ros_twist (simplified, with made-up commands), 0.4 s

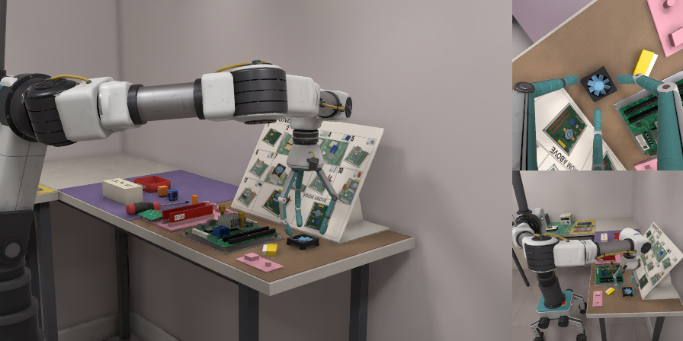R 590 -352 43, 0 0 -100, -44 90 0, 74, tips 0 -44 200, 38 22 199, -37 22 199. Base. Camera -540 -1380 510, 67 71 -21, 73 -69 0

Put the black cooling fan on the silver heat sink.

twist: {linear: {x: 0.002, y: 0.001, z: -0.024}, angular: {x: 0.00, y: 0.00, z: 0.00}}
gripper: {position: 0.075}
thumb: {thumb_x: 0.000, thumb_y: 0.000, thumb_z: 0.000}
index: {index_x: 0.000, index_y: 0.000, index_z: 0.000}
middle: {middle_x: 0.000, middle_y: 0.000, middle_z: 0.000}
cmd_vel: {linear: {x: 0.000, y: 0.000}, angular: {z: 0.000}}
